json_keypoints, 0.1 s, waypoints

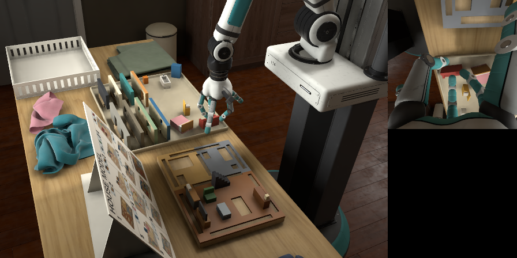R 376 -46 84, 0 1 -100, 55 -84 0, 33, tips 0 -25 147, 113 -37 129, 15 20 146, -14 20 147, -113 -37 129. Base. Camera 920 954 867, -34 -73 -60, -92 40 3
{"arm": {"points": [376.0, -47.0, 203.9, 361.8, -23.9, 84.0, 390.8, -68.5, 83.8], "thumb": [0.0, -24.7, 146.9], "index": [112.7, -36.6, 129.0], "middle": [14.5, 19.8, 146.5], "ring": [-14.4, 19.8, 146.6], "little": [-113.2, -36.6, 128.9]}, "base": [0.0, 0.0, 0.000]}

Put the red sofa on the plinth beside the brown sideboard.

{"arm": {"points": [373.5, -79.3, 204.0, 368.2, -53.3, 83.9, 378.6, -105.8, 84.0], "thumb": [0.0, -25.4, 146.9], "index": [112.7, -36.5, 128.8], "middle": [14.3, 19.6, 146.3], "ring": [-15.2, 20.4, 147.0], "little": [-112.5, -36.5, 129.0]}, "base": [0.4, 0.7, -0.001]}
